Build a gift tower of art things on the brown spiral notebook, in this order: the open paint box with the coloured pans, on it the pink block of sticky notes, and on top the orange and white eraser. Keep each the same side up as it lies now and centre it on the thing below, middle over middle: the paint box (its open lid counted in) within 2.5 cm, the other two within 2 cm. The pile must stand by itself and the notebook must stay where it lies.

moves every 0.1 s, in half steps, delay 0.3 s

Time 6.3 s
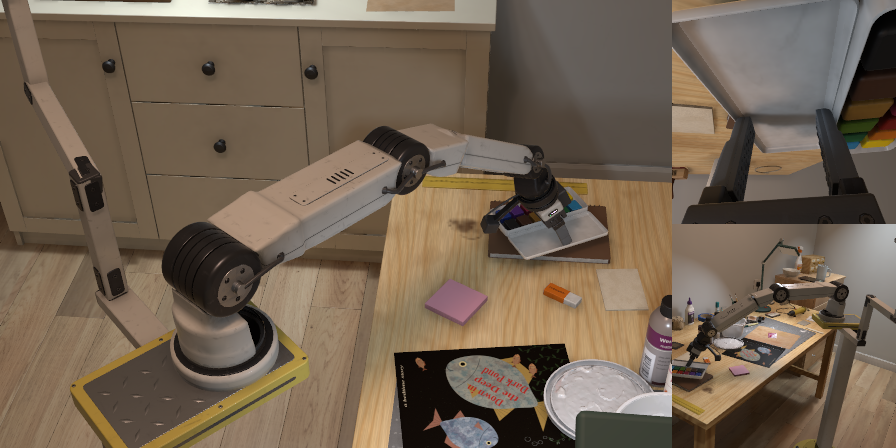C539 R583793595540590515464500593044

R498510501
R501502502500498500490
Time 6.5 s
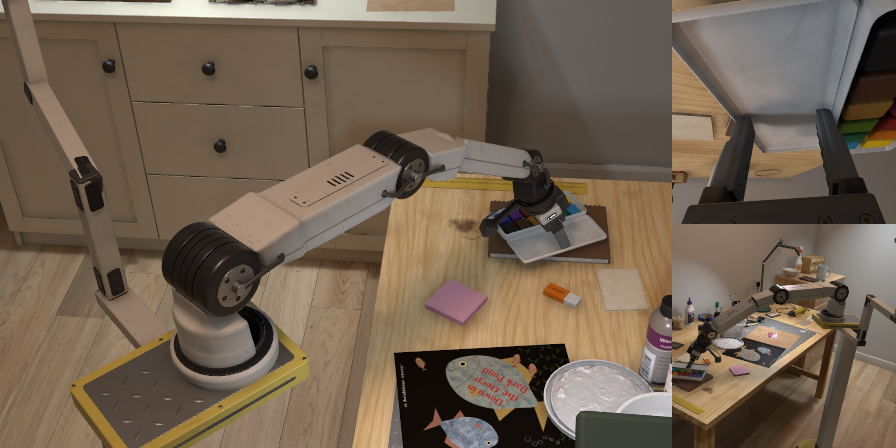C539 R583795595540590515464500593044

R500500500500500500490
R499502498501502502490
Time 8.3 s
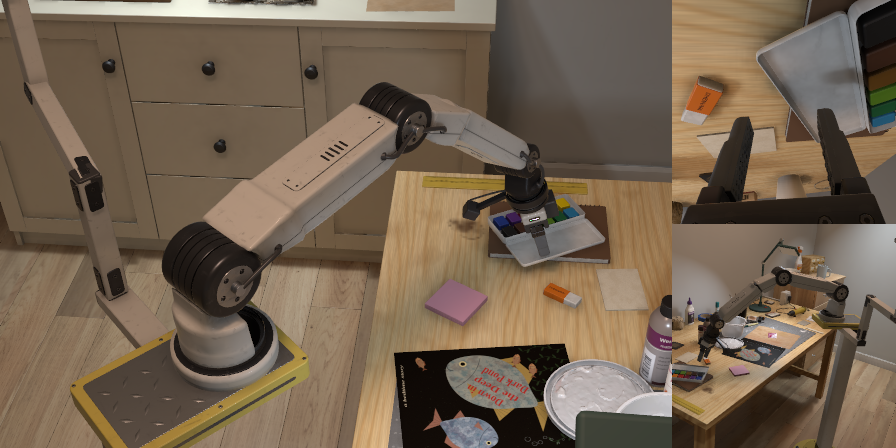C539 R570787579524597508504491599046

R435522417497558523500
R452522438496544517500
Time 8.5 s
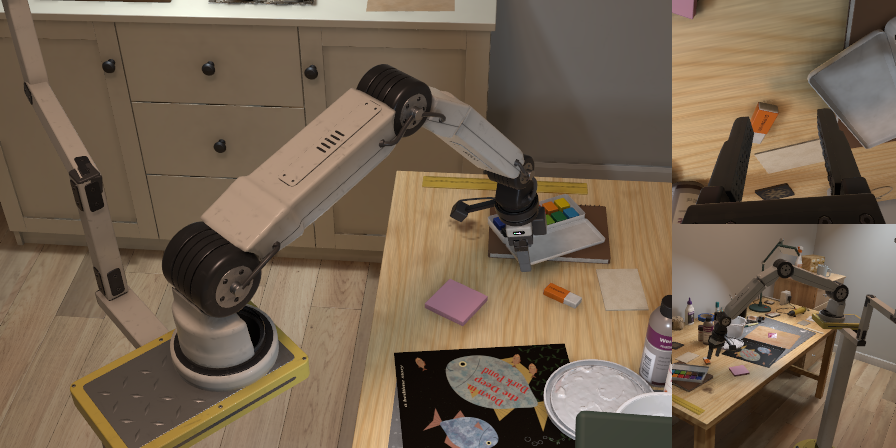C539 R562787569515599505526491596046

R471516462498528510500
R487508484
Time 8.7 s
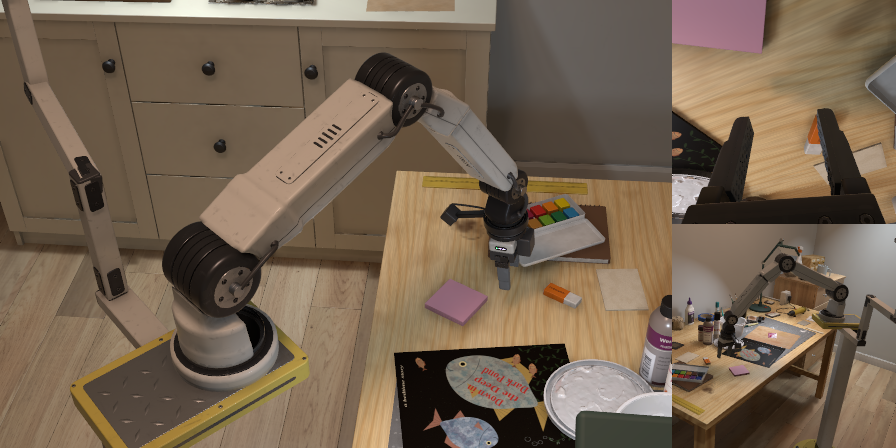C539 R552789557505600501552496585046

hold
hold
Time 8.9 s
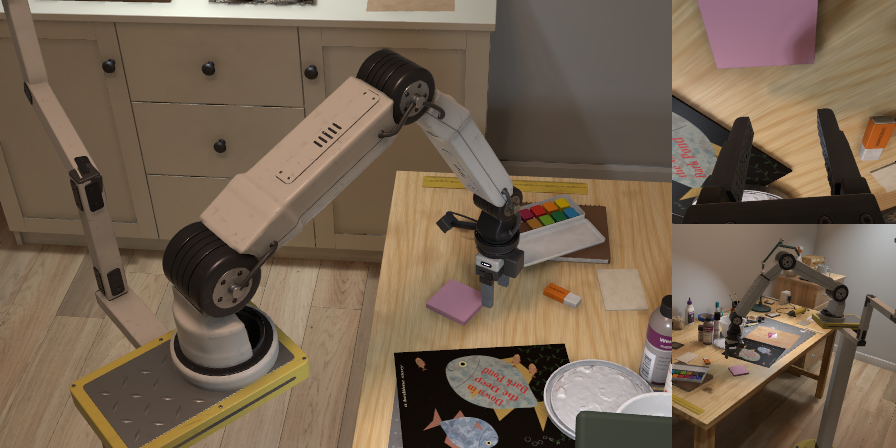C539 R549791553501600500560499580046

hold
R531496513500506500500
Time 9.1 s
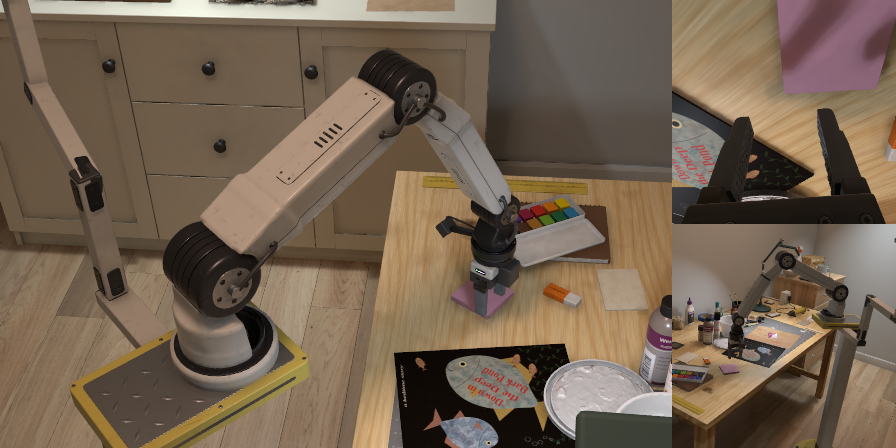C539 R548792552501600500563500578046

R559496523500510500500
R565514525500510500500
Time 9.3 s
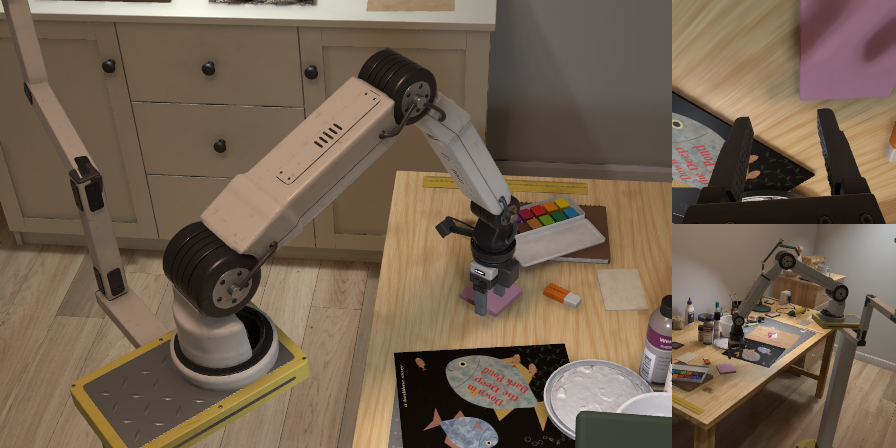C539 R548792552500600500562500578046

R552534521500508500500
R530544515500506500500
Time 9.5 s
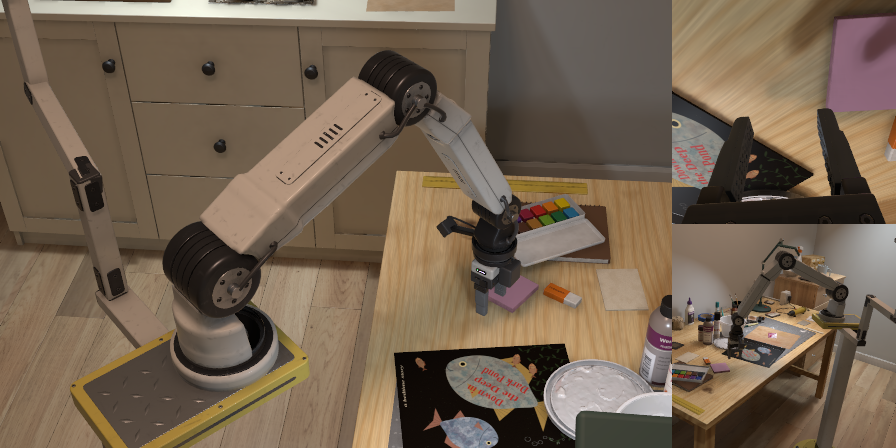C539 R553791554501600500565499576046

R508540508
R492526508
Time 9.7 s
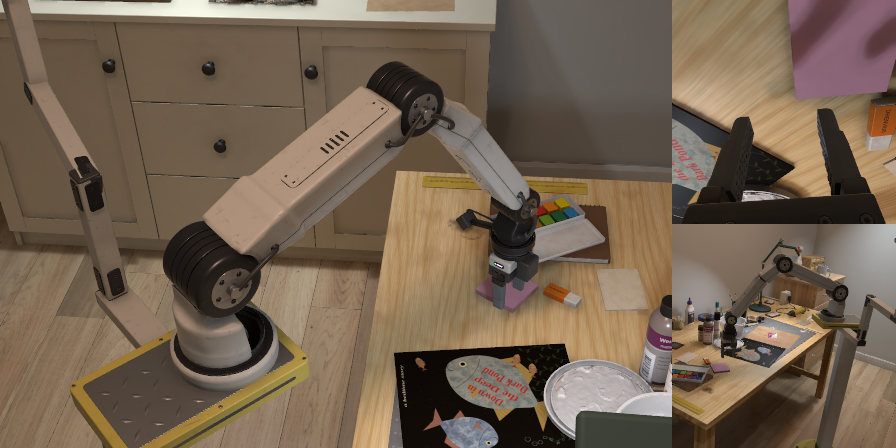C539 R560794557500600500568500574046

R486512514500498500500
R478510520498492501500
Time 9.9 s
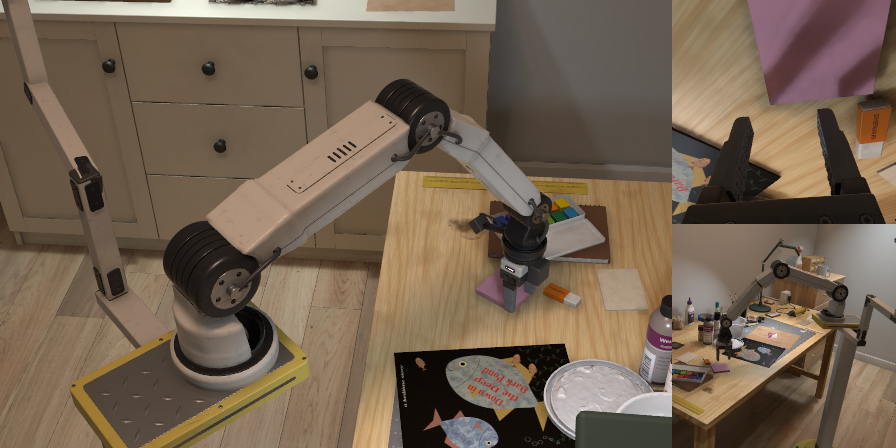C539 R561799558500600500569500573046

R471510525498484501500
R465510534499472503500
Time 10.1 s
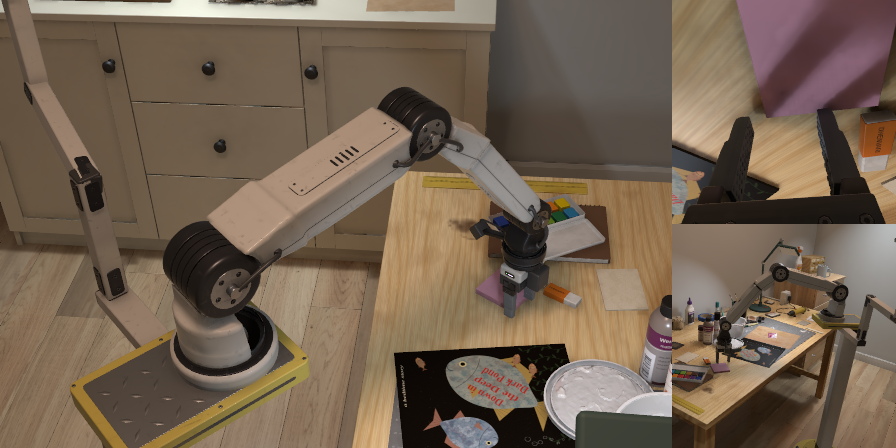C539 R561799559501600500568499573046

R457510542499462503500
R445510545499458503500
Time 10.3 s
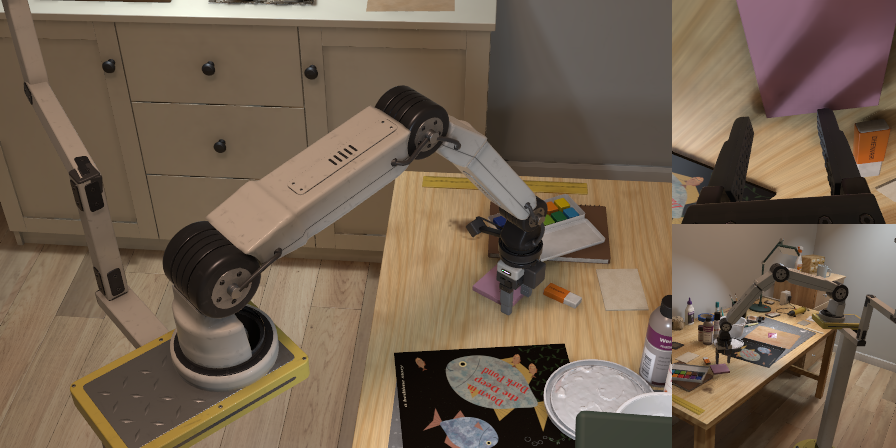C539 R559799562501600500565499576046

R435510542496462502500
R429510536496476502500
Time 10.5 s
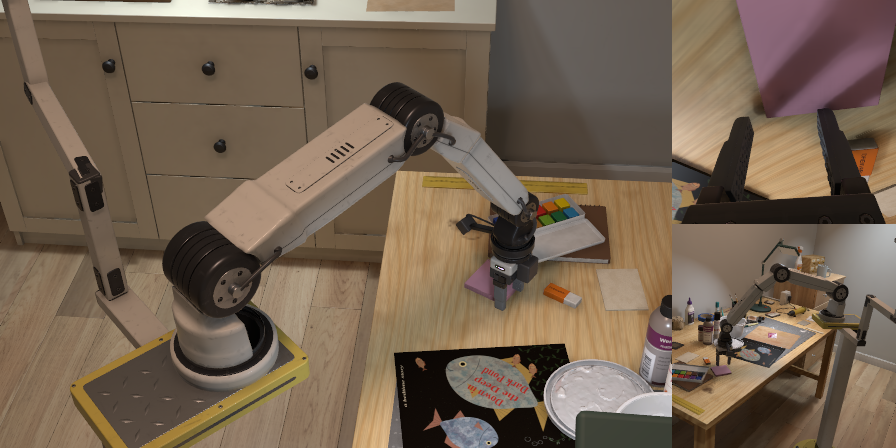C539 R556799566501600501557499582046

R424510530
R422510526
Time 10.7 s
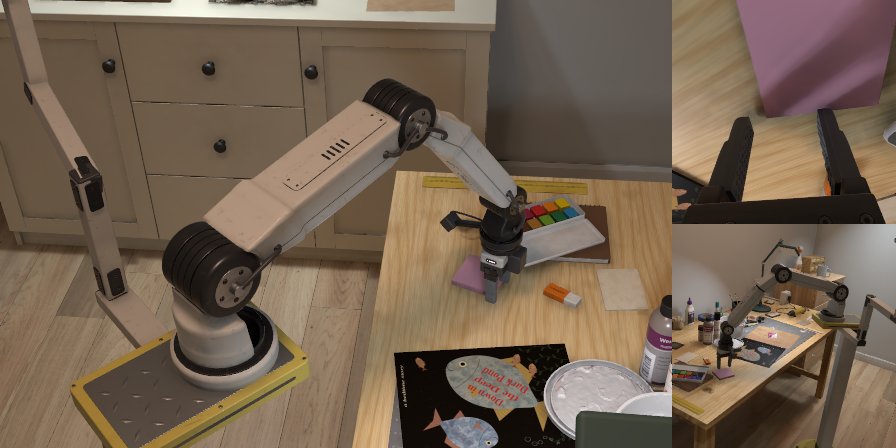C539 R551799571501600501545499589046

R423510524
R431510520
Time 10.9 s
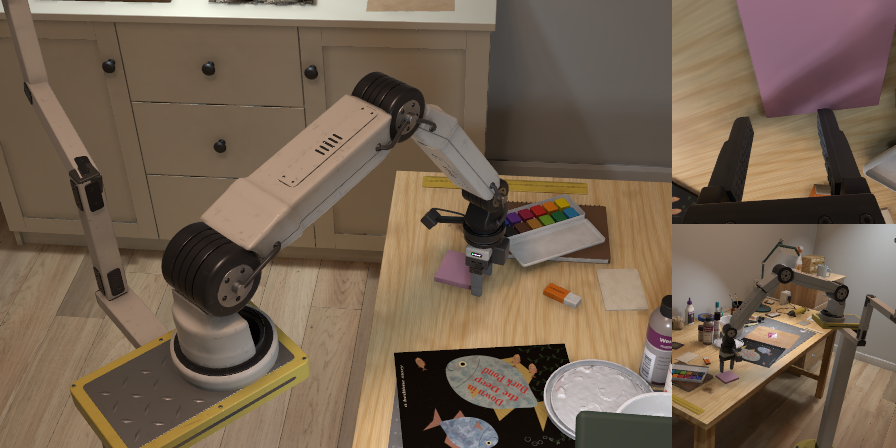C539 R544799575501600501539499592046

R438510517
R446510516497498503500
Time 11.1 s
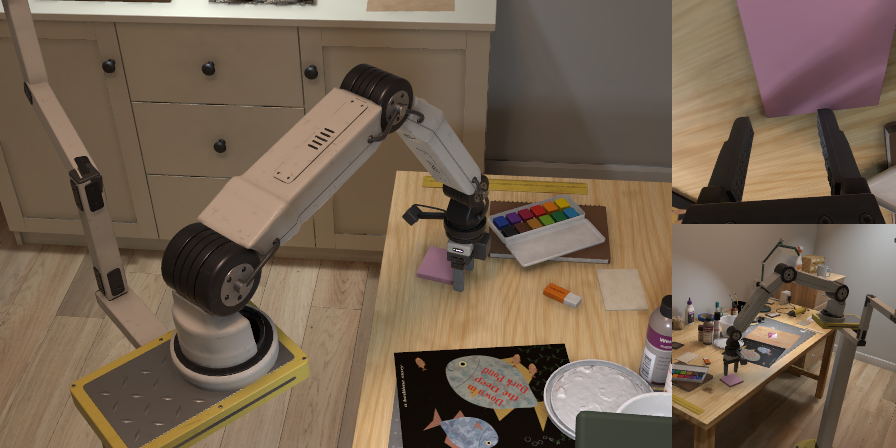C539 R535799578501600501539499592046

R453510513497496503500
R461510510498492501500
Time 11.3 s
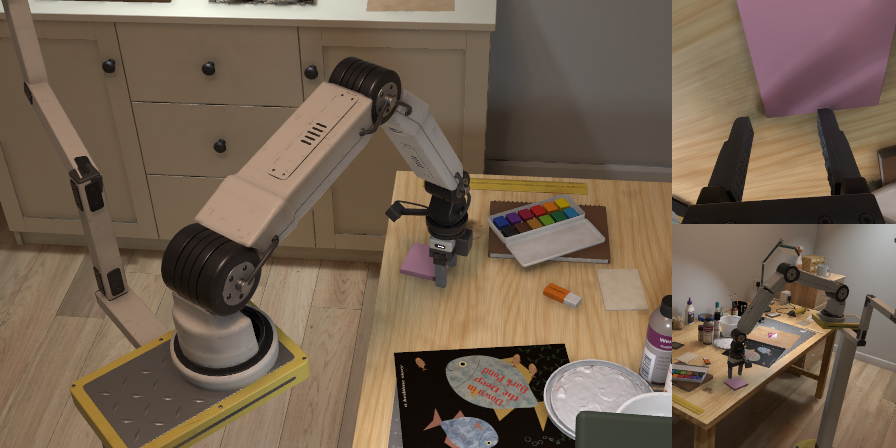C539 R530799580501600501539499592046

R469510509498490501500
R478510505496492502500
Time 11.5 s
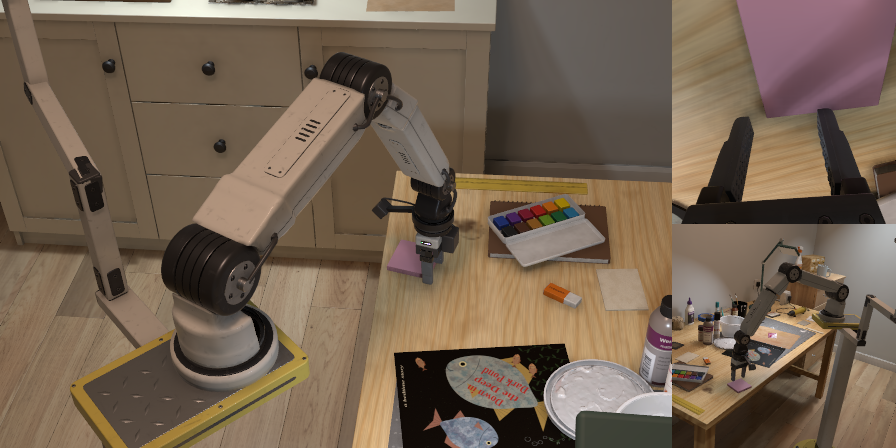C539 R526799582501600501538499592046

hold
hold
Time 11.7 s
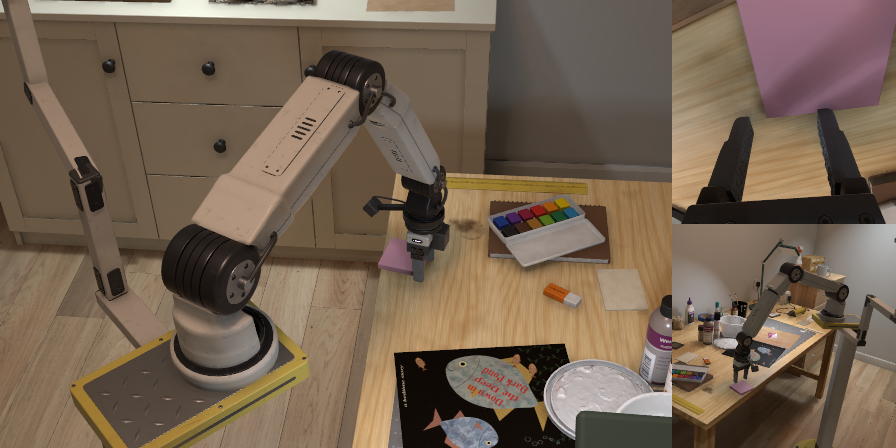C539 R522799584501600501536498593046

hold
R494480496498498501500
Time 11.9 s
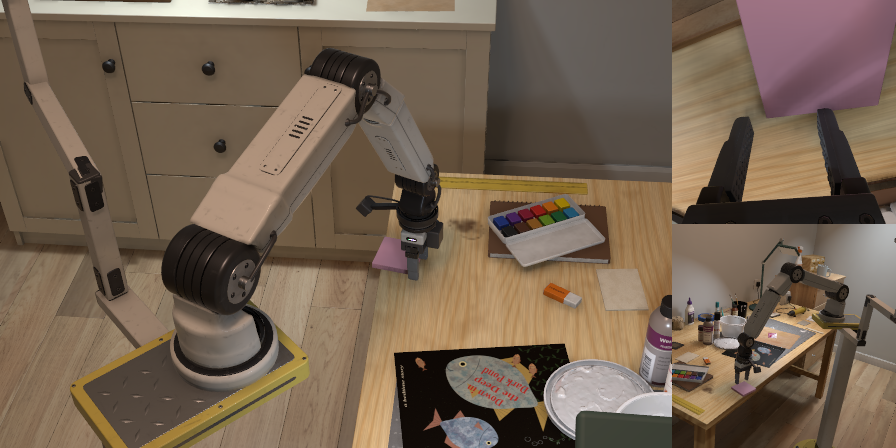C539 R521799585501600501534499594046

R499452498500498500500
R521436515502500499500
R541448526
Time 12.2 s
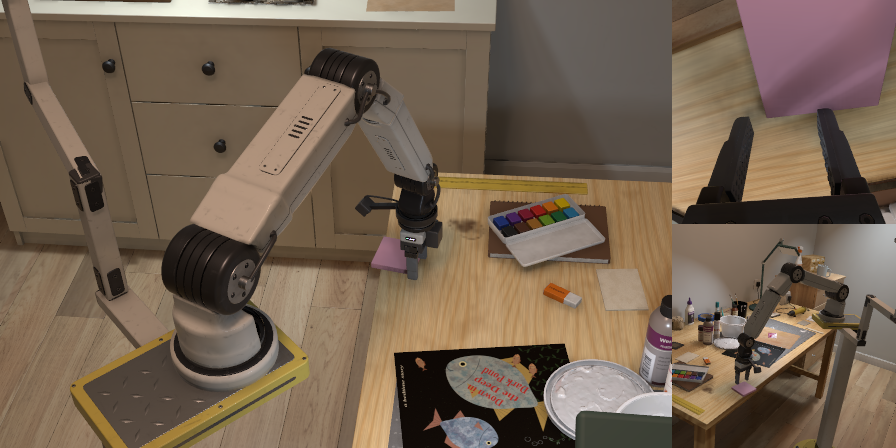C539 R520798584501600500534499594046

R539484525
R527520517496500502500
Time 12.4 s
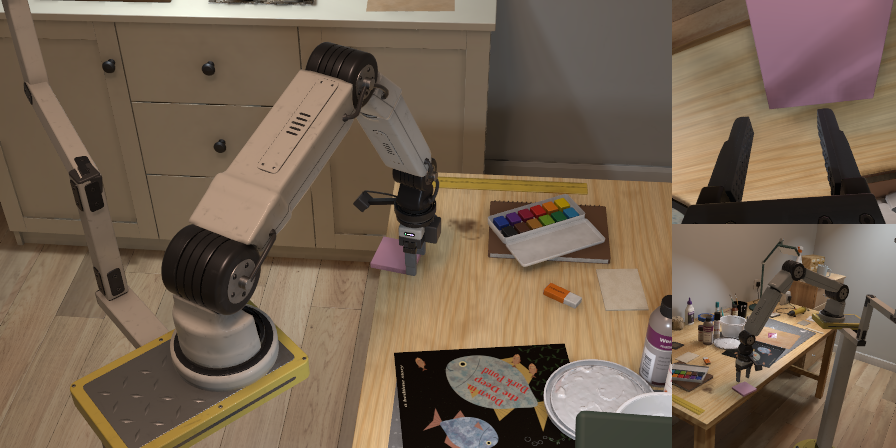C539 R521793585501600501533498594046

R512524508
R505510502
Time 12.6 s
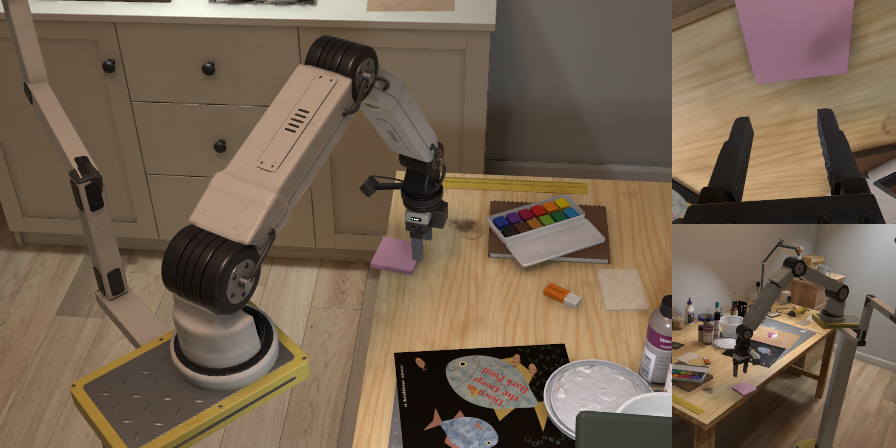C539 R526788588501600501534498594046

hold
hold
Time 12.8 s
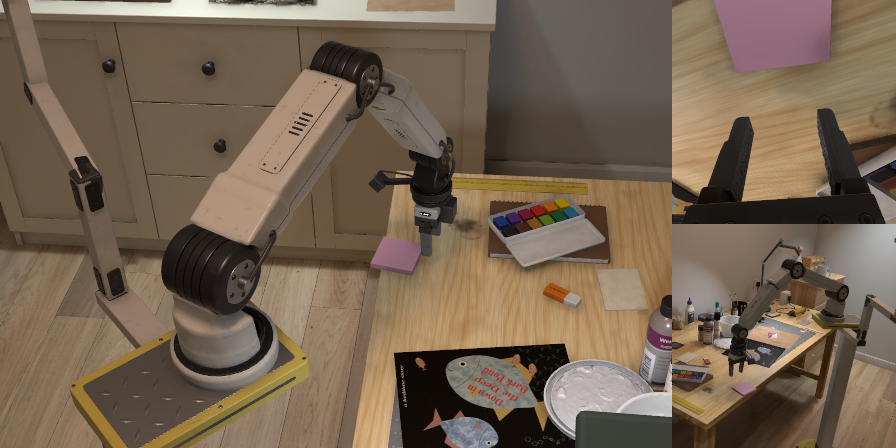C539 R528791589500600500534500594046

R492518501
R486534502500502500500
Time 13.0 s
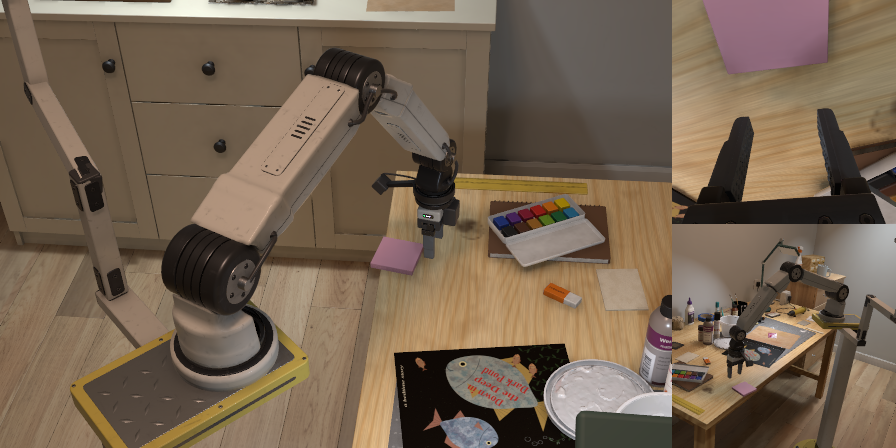C539 R528792589500600500534500594046

R486542504
R491536504
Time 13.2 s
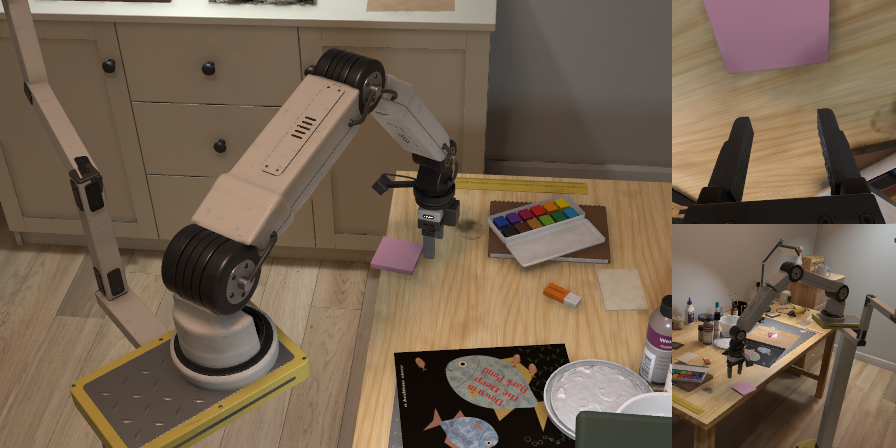C539 R528793589500600500534500594046

R488524503
R484508504
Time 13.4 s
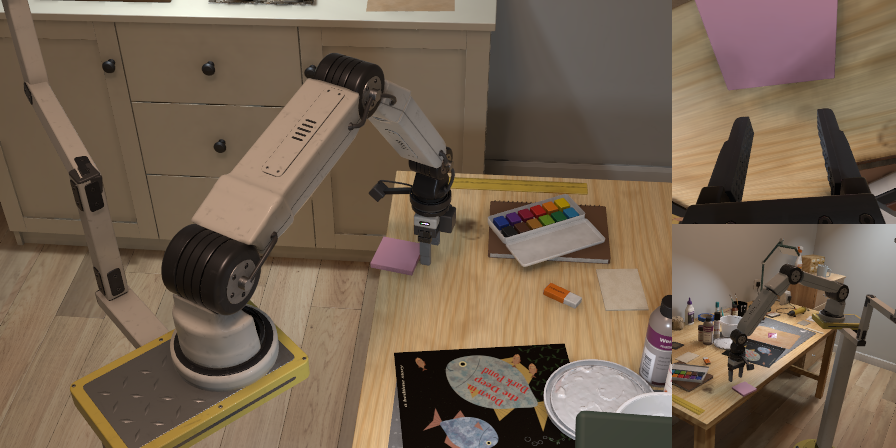C539 R526797590500600500534500594046

R480500509
R480498510500498500500
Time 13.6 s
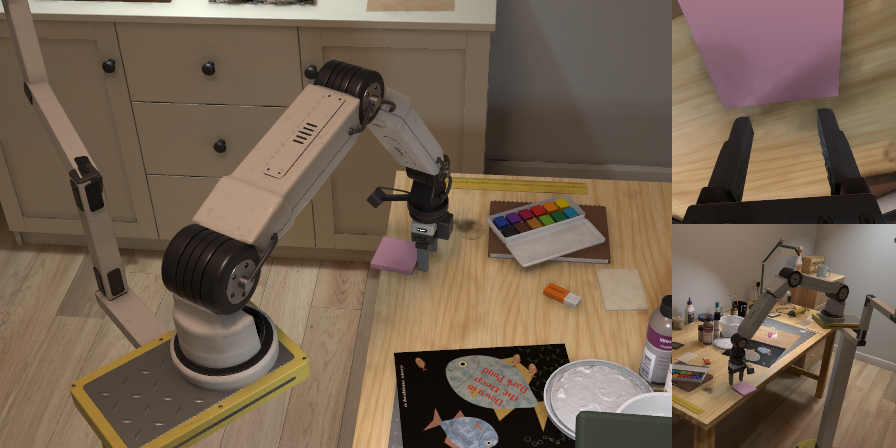C539 R525800590500600500534500594046

R487500505
R496500502
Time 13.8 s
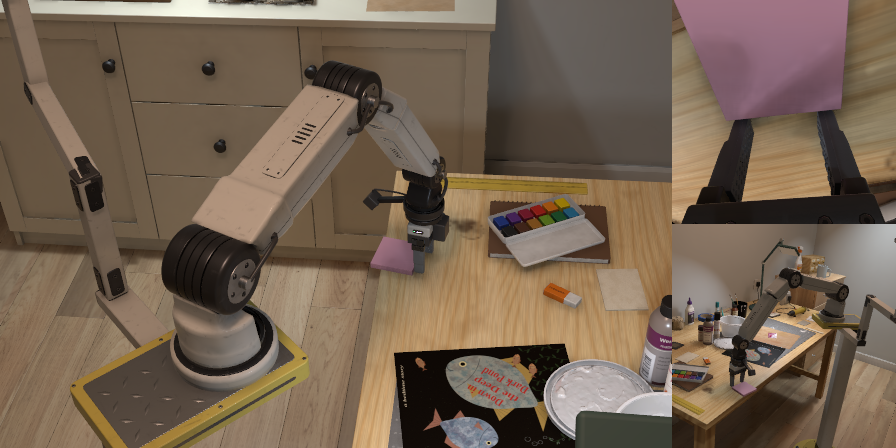C539 R523800591500600500534500594046

hold
hold
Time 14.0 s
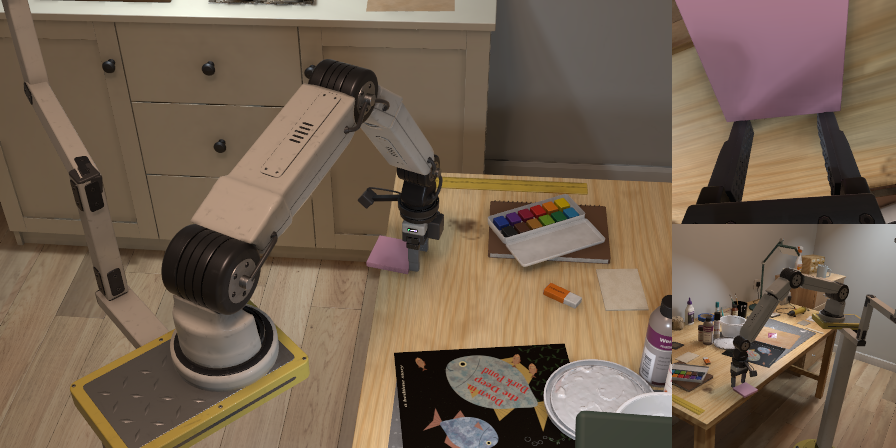C539 R522800591500600500534500594046

R504480498500498500500
R503460497497492499488
R487462495482470494500
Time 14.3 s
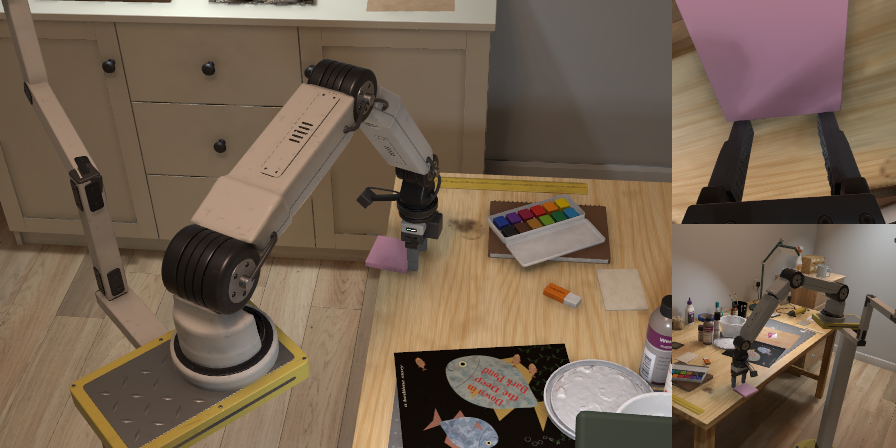C539 R522800591500600500534500594046

R465476495466446486500
R455484497456434482500
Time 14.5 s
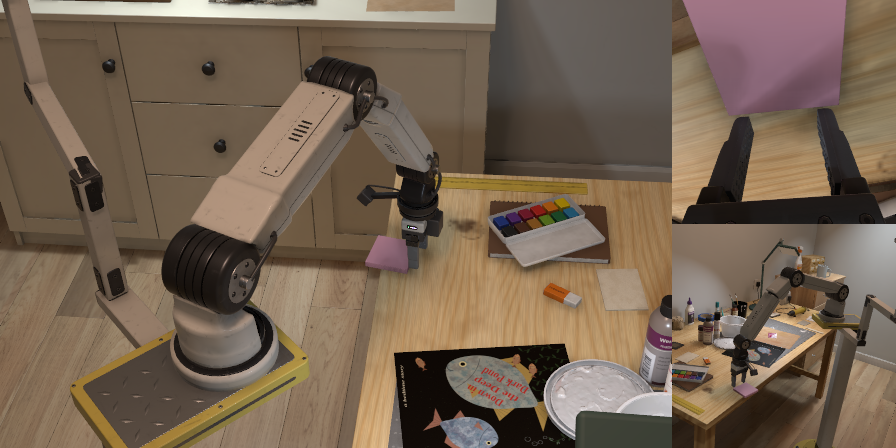C539 R522796591501600499531501595034

R455486497449430478500
R456486494446430475500
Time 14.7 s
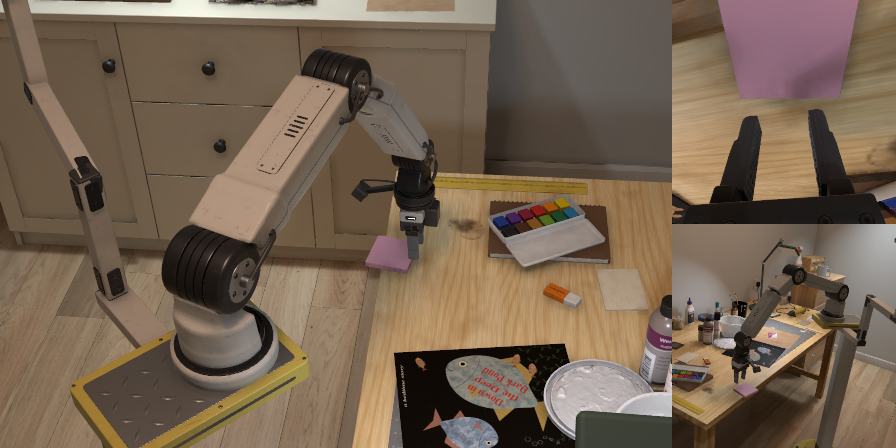C539 R519794590506599488513511599034

R459486495445432473500
R461490499446436469500
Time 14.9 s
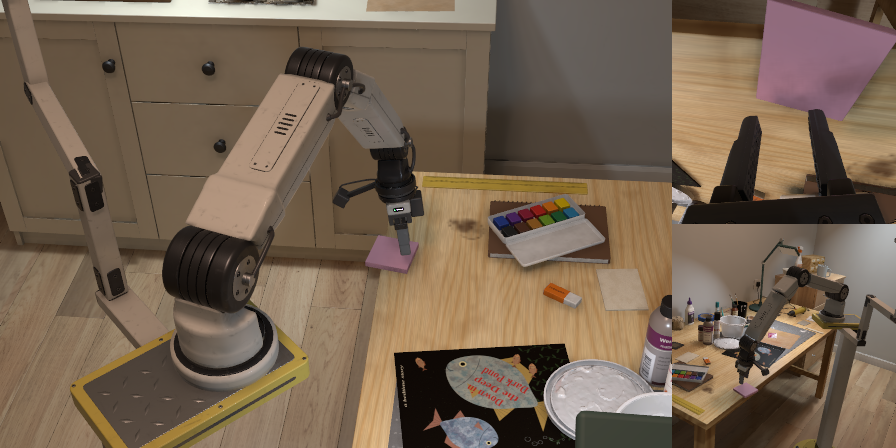C539 R514792590519595473490529595034

R460496502446438464500
R460498504446440460500
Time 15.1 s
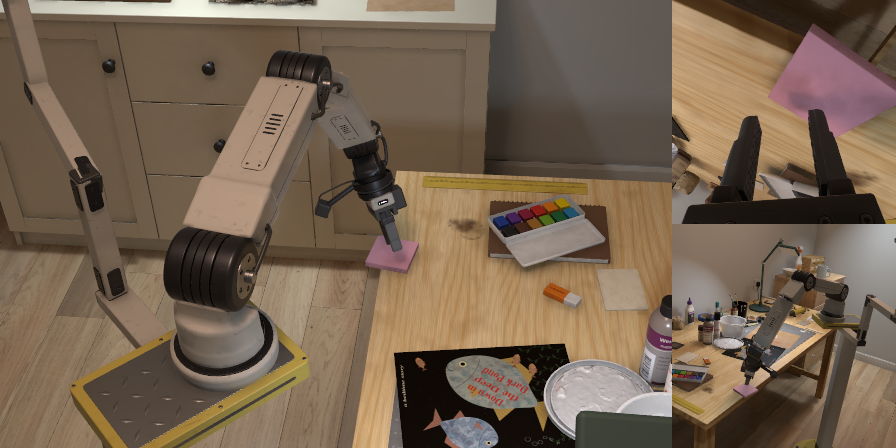C539 R509790590536585462471549582034

R461496505447440455500
R457496507447442451500
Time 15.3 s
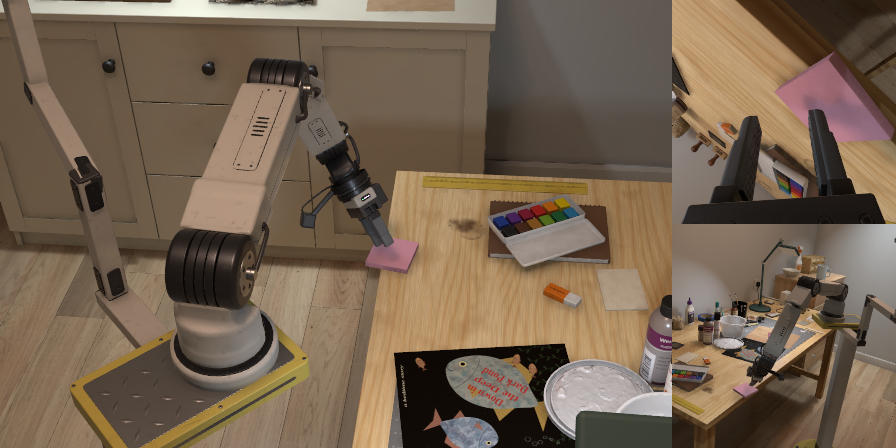C539 R504790590560567457460572557034

R458500509452448447500
R475520508462458446500
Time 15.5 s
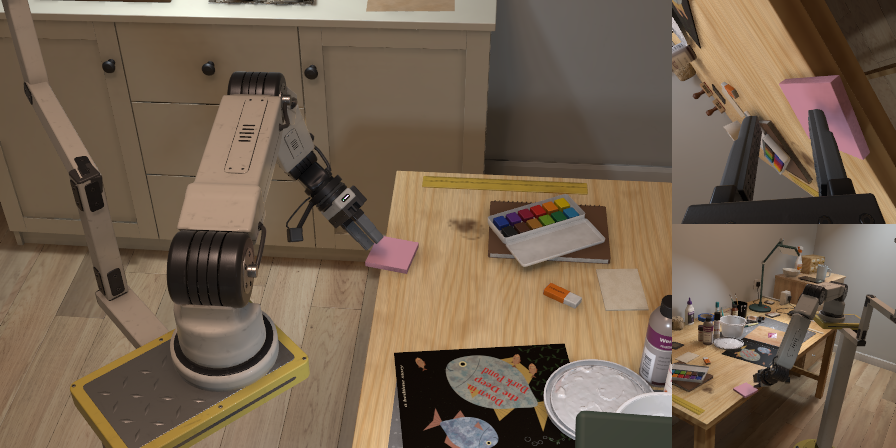C539 R501789591574553459462584539034

R492542506474468453500
R503550501486482471500
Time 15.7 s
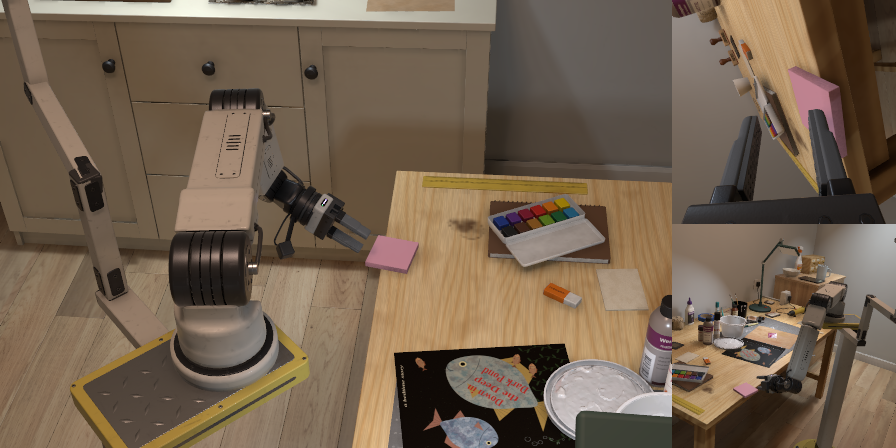C539 R496789592590530467474595516034

R506544498
R506526500
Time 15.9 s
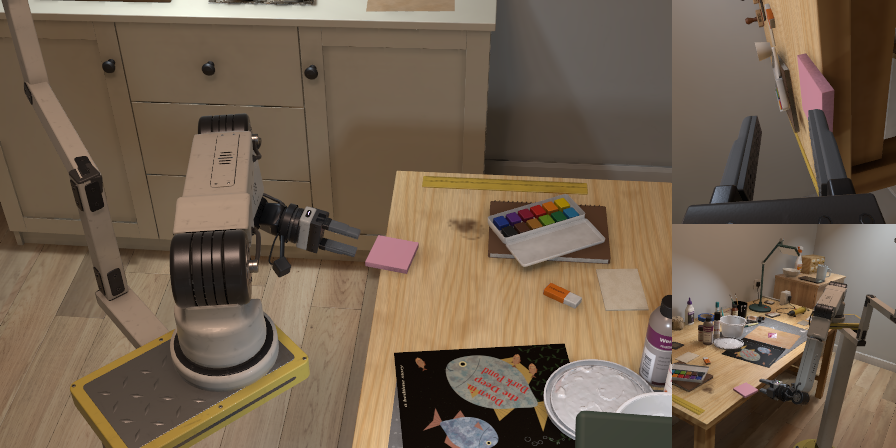C539 R495795592597507478493600501034

hold
hold
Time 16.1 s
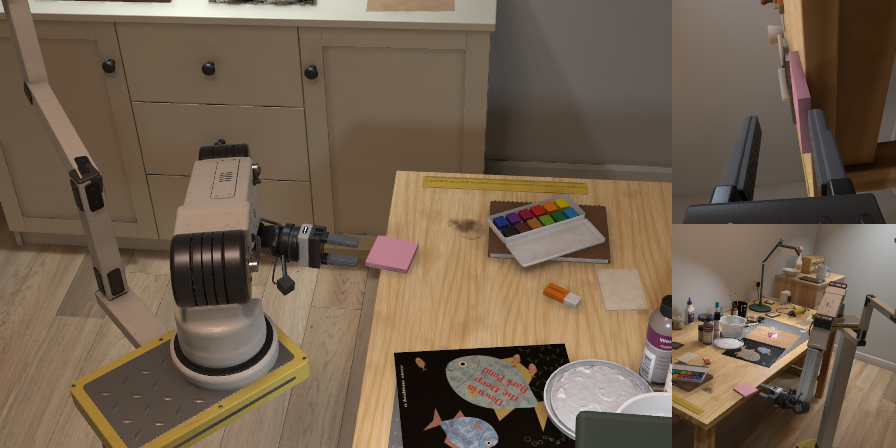C539 R496798592598505479495600501034

hold
R512500497
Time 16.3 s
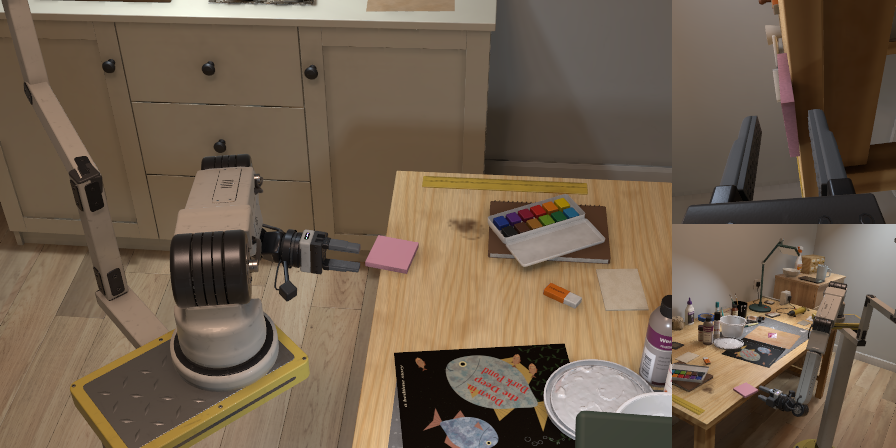C539 R496799592598505479495600501034

R524500494
R528500495
R526500495
